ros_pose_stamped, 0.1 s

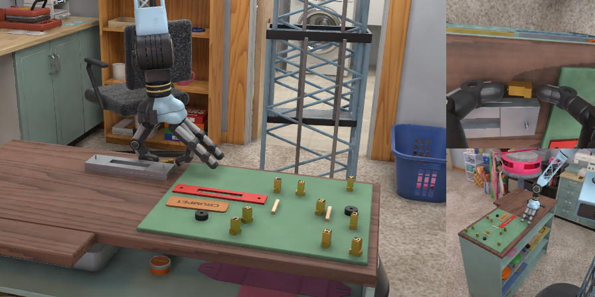R 510 -386 809, 2 10 -99, 14 98 11, 42, tips 0 -34 158, 30 125 157, 0 31 160, -30 125 157. Camera 1850 -148 1359, -93 -7 -35, -9 100 3
pose: {position: {x: 0.5099, y: -0.3863, z: 0.8087}, orientation: {x: 0.070, y: 0.996, z: 0.053, w: 0.004}}
gripper: {position: 0.0416}
thumb: {thumb_x: 0.0000, thumb_y: -0.0336, thumb_z: 0.1576}
index: {index_x: 0.0303, index_y: 0.1248, index_z: 0.1567}
middle: {middle_x: 0.0000, middle_y: 0.0312, middle_z: 0.1599}
ring: {ring_x: -0.0303, ring_y: 0.1246, ring_z: 0.1570}

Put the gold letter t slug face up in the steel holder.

pose: {position: {x: 0.5095, y: -0.3861, z: 0.8077}, orientation: {x: 0.070, y: 0.996, z: 0.051, w: 0.005}}
gripper: {position: 0.0422}
thumb: {thumb_x: 0.0000, thumb_y: -0.0334, thumb_z: 0.1576}
index: {index_x: 0.0303, index_y: 0.1251, index_z: 0.1564}
middle: {middle_x: 0.0000, middle_y: 0.0315, middle_z: 0.1600}
ring: {ring_x: -0.0303, ring_y: 0.1252, ring_z: 0.1570}
